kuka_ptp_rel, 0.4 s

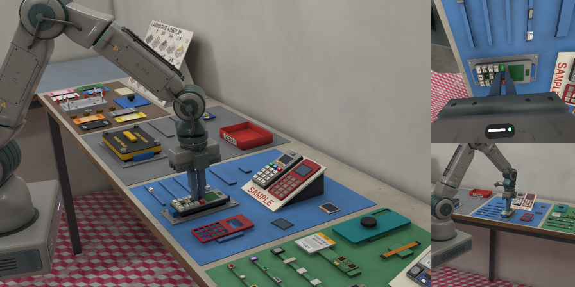R joints 13 26 3 108 -1 46 -117, 528 -93 45, 0 0 -100, 95 30 0, 8. Torso joints 410. Base. Camera 404 -1283 631, 13 92 -36, 98 -17 -7

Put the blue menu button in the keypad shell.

PTP_REL {A1 0.03, A2 0.50, A3 0.03, A4 0.22, A5 -0.07, A6 -0.71, A7 0.05}
